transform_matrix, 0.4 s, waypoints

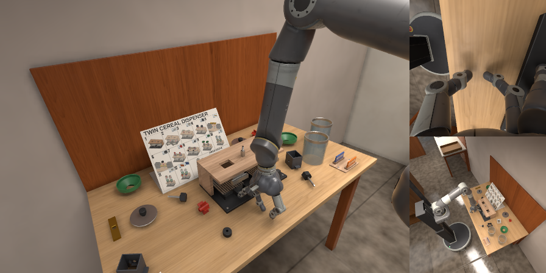R 477 62 32, -10 0 -99, 99 1 -10, 23, tips 0 -24 176, 30 122 159, 0 22 178, -30 124 157. Base. Camera 99 524 678, 76 -44 -48, -53 -84 -8
matrix: -0.007 0.995 -0.104 0.477 1.000 0.008 0.001 0.062 0.002 -0.104 -0.995 0.032; gripper: 0.023; thumb: 0.000 -0.024 0.176; index: 0.030 0.122 0.159; middle: 0.000 0.022 0.178; ring: -0.030 0.124 0.157
base: 0.000 0.000 0.000

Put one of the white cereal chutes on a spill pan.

matrix: -0.002 0.995 -0.101 0.433 1.000 0.002 -0.001 0.066 -0.001 -0.101 -0.995 0.092; gripper: 0.070; thumb: 0.000 -0.049 0.176; index: 0.030 0.125 0.157; middle: 0.000 0.048 0.178
base: -0.001 0.000 -0.001
